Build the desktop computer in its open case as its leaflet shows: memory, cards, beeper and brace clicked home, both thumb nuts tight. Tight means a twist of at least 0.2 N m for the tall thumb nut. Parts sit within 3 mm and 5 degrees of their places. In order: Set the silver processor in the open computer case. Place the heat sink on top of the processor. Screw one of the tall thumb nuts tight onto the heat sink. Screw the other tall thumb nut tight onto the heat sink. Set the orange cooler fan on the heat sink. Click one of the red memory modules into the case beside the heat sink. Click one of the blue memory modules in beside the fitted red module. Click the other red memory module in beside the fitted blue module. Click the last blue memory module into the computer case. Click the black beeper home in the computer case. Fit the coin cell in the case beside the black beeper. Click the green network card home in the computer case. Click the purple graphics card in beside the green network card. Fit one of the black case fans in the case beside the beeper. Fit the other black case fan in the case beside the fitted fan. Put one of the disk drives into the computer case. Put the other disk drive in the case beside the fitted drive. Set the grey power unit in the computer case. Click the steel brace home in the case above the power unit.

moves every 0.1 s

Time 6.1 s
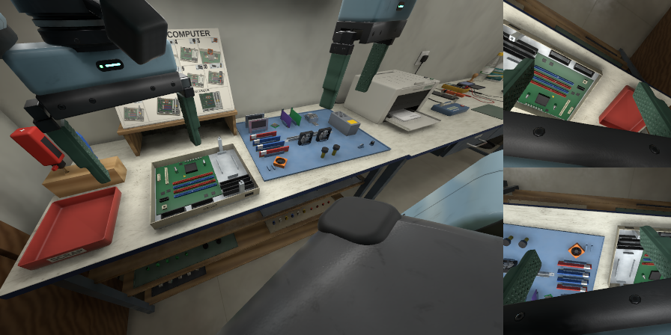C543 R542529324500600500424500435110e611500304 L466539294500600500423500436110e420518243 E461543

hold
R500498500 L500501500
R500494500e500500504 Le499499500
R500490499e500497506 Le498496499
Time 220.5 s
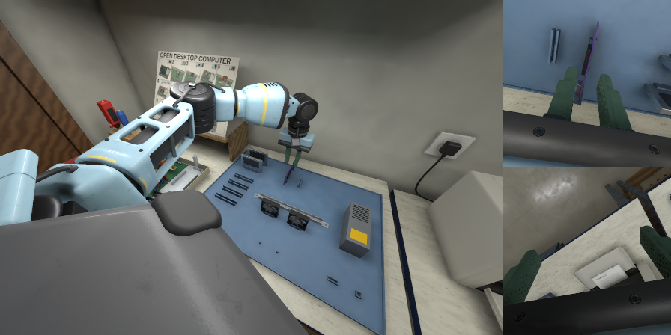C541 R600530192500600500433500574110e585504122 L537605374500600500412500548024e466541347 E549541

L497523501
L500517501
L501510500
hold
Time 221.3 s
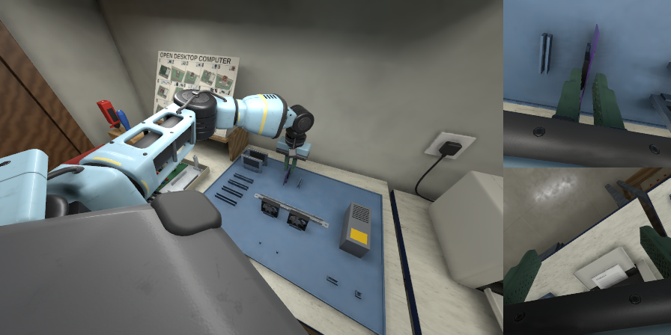C541 R600530192500600500433500574110e585504122 L537614374500600501413500549007e466544348 E549541

hold
L500499500
L500492500
L500484500
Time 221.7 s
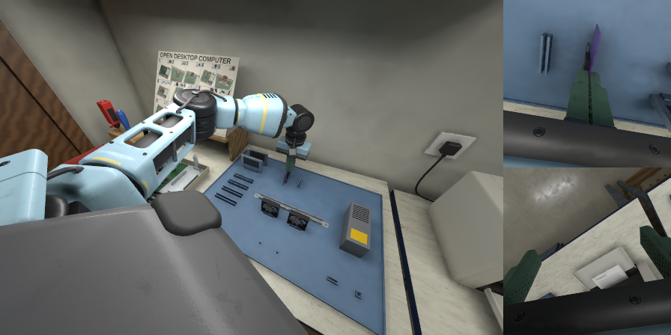C541 R600530192500600500433500574110e585504122 L536613374500600500413500549001e465544347 E549541

L500477500
L500476500e499487500
L500485500e501491500
Le501497500
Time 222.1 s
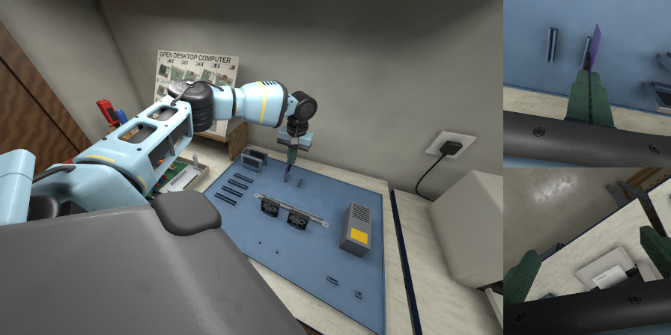C541 R600530192500600500433501574110e585504122 L536603374500600500413500549001e465539348 E549541

L500499500
hold
L500497500
L497484500
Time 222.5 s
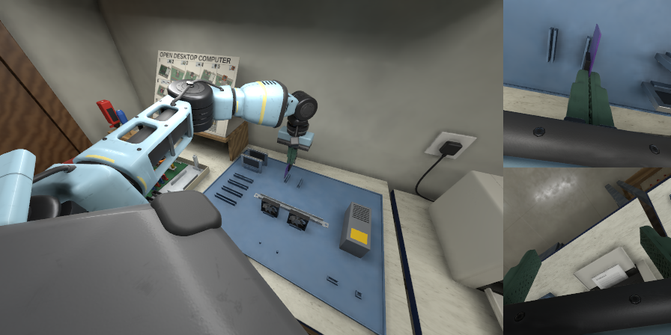C541 R600530192500600500433500574110e585504122 L536603374500600500413500549001e465539347 E549541

L491470500
L476466499
L463471497500499500500
L453481497e451491501
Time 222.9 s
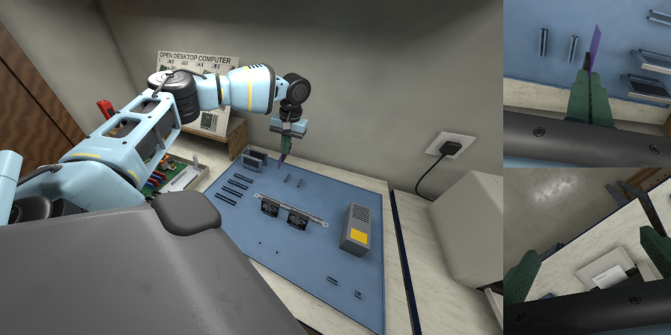C541 R600530192500600500433500574110e585504122 L527590373500600500412500548001e454534348 E549541

L448491497
L447497497
L447500498500499500500
L447500499
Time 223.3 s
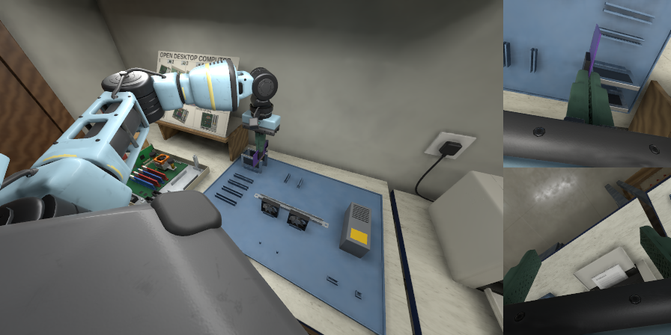C541 R600530192500600500433500574110e585504122 L504588372501600501412500547001e430535347 E549541

L447500500499499501500
L447500502
L447500503500499500500
L447500504500499500500
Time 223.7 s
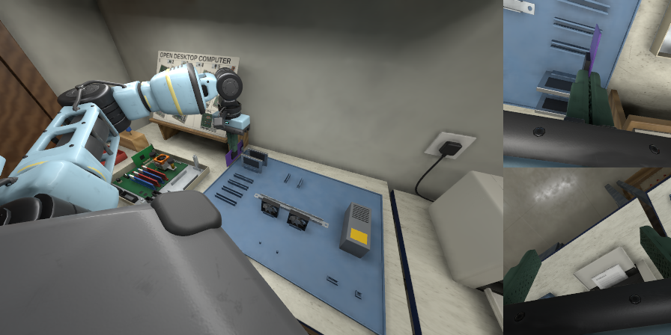C541 R600530192500600500433500574110e585504122 L480588372501600500411500546001e410540340 E549541

L446499505
L447500507500499501500
L448500509
L448500510
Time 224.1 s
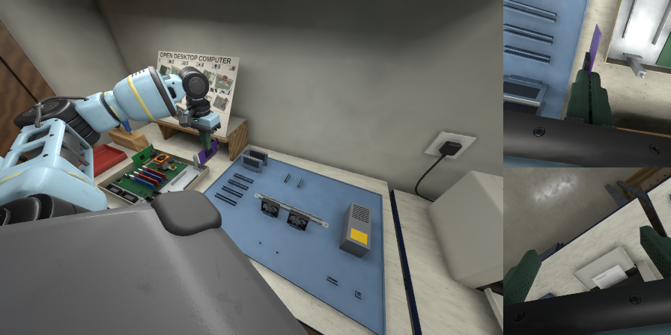C541 R600530192500600500433500574110e585504122 L457588375500600500411500545001e395546330 E549541

L449500511500499500500e479513480
L448500513e483513482
L449500514e486510485
L450499515500499501500e489507487
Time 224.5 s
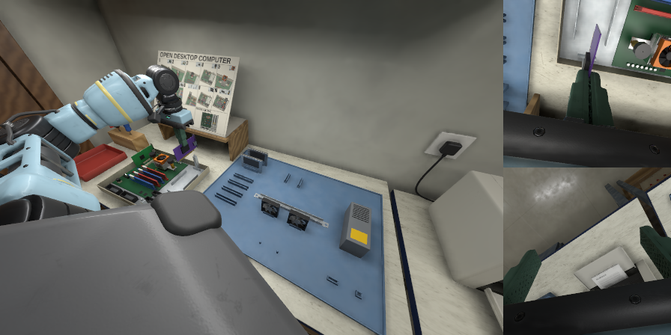C541 R600530192501600500433500574110e585504122 L434588380501600500410501544001e387551322 E549541

L450500515e491506489
L450500516500499500500e493504491
L450500517500499500500e496502495
L450499518e498500497
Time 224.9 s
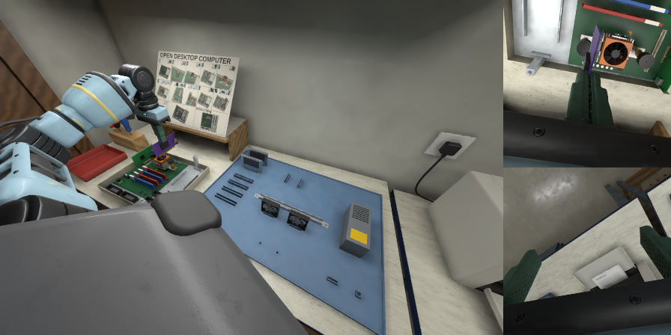C541 R600531192500600500433500574110e585504122 L411588387501600499410501543001e384553318 E549541

L450500518e501498502
L452506518501499501500e502496504
L455513518e504497506
L463527515
